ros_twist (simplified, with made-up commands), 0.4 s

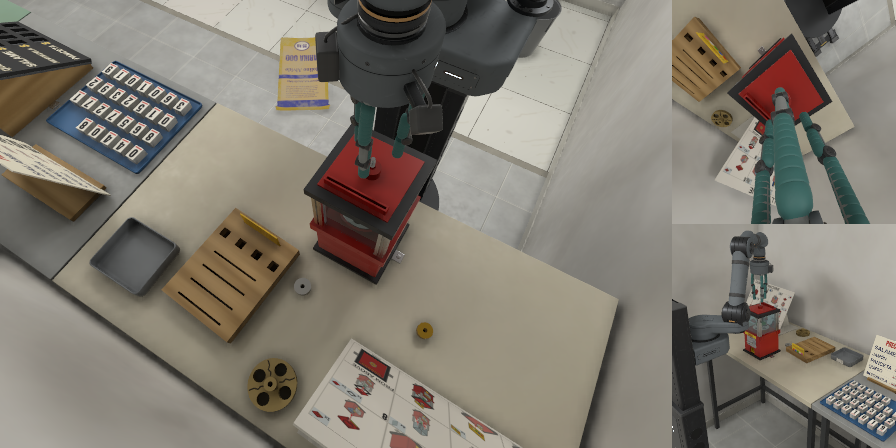R 466 81 332, 0 1 -100, -100 -7 0, 53. Base. Camera 755 191 754, -35 -21 -91, -50 86 -1

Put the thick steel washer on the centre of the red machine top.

twist: {linear: {x: 0.170, y: -0.058, z: 0.015}, angular: {x: 0.00, y: 0.01, z: 0.54}}
gripper: {position: 0.054}
cmd_vel: {linear: {x: 0.000, y: 0.000}, angular: {z: 0.000}}
